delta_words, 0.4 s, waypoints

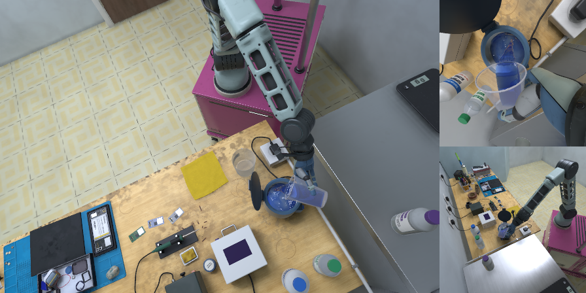R 166 800 184, 31 24 -92, -10 97 22, 55, tips 13 6 105, 18 75 105, 3 73 105, -11 68 102, -23 70 92. Camera 959, -12 91 40, 99 14 0

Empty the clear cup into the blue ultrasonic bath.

R left 6 up 4 away 2 tipnear 3 tipright 9 close 15t501518498i499490500m500493499r500499500
